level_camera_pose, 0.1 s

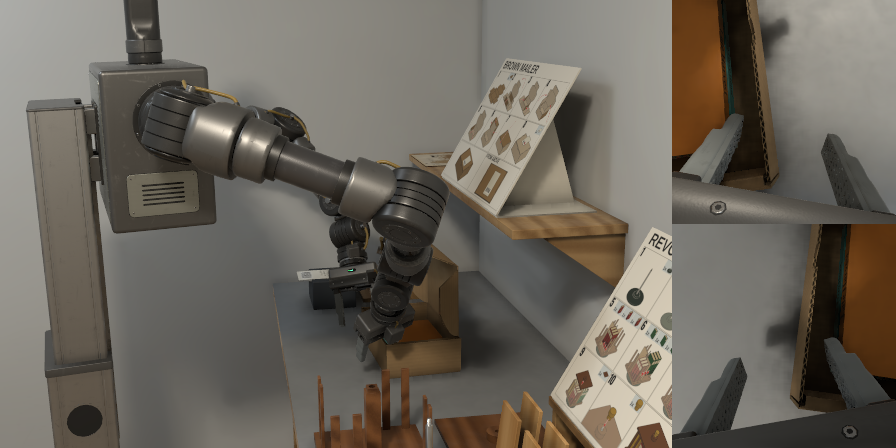R 66 651 1624, -14 82 56, 85 -19 48, 68. L 34 653 1804, 7 82 -57, -97 19 15, 68. Base. Camera 711, -1 23 97, 100 3 0
R517663656486582556585481548068 L508663701507582443403519515068 B500500500

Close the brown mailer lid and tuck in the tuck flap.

R513665656487582556586481548068 L505665700507582443403519516068
